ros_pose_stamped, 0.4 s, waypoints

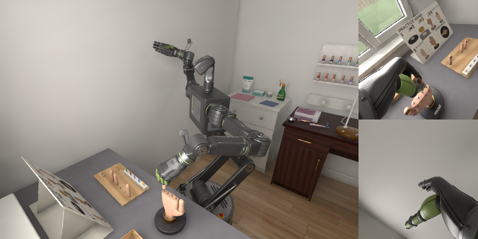R 273 -278 673, 88 39 27, 37 -92 14, 96, tips 15 -12 123, 21 106 124, 4 106 125, -13 107 122, -28 104 102. L 419 525 220, 9 -26 -96, -99 -15 -5, 2, tips 16 -34 124, 17 -58 125, 7 -45 63, -10 -43 56, -22 -42 51. Base. Camera 535 1161 789, -25 -87 -42, -96 27 1
right_pose: {position: {x: 0.2729, y: -0.2783, z: 0.6727}, orientation: {x: -0.581, y: -0.167, z: -0.789, w: 0.110}}
right_gripper: {position: 0.0960}
right_thumb: {thumb_x: 0.0150, thumb_y: -0.0120, thumb_z: 0.1231}
right_index: {index_x: 0.0211, index_y: 0.1057, index_z: 0.1242}
right_middle: {middle_x: 0.0040, middle_y: 0.1063, middle_z: 0.1253}
right_ring: {ring_x: -0.0125, ring_y: 0.1067, ring_z: 0.1216}
right_little: {little_x: -0.0281, little_y: 0.1044, little_z: 0.1022}
left_pose: {position: {x: 0.4188, y: 0.5248, z: 0.2197}, orientation: {x: 0.747, y: -0.650, z: 0.119, w: 0.068}}
left_gripper: {position: 0.0023}
left_thumb: {thumb_x: 0.0161, thumb_y: -0.0341, thumb_z: 0.1239}
left_index: {index_x: 0.0167, index_y: -0.0578, index_z: 0.1254}
left_middle: {middle_x: 0.0065, middle_y: -0.0452, middle_z: 0.0631}
left_ring: {ring_x: -0.0099, ring_y: -0.0431, ring_z: 0.0558}
left_little: {little_x: -0.0218, little_y: -0.0420, little_z: 0.0509}
base: {forward: 0.0000, left: 0.0000, turn_left: 0.000}

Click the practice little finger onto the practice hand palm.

right_pose: {position: {x: 0.2730, y: -0.2782, z: 0.6727}, orientation: {x: -0.582, y: -0.166, z: -0.788, w: 0.111}}
left_pose: {position: {x: 0.4190, y: 0.5226, z: 0.2147}, orientation: {x: 0.748, y: -0.650, z: 0.115, w: 0.065}}
left_gripper: {position: 0.0000}
left_thumb: {thumb_x: 0.0191, thumb_y: -0.0510, thumb_z: 0.1180}
left_index: {index_x: 0.0181, index_y: -0.0423, index_z: 0.1193}
left_middle: {middle_x: 0.0065, middle_y: -0.0452, middle_z: 0.0630}
left_ring: {ring_x: -0.0100, ring_y: -0.0433, ring_z: 0.0557}
left_little: {little_x: -0.0214, little_y: -0.0420, little_z: 0.0509}
base: {forward: 0.0000, left: 0.0001, turn_left: 0.000}
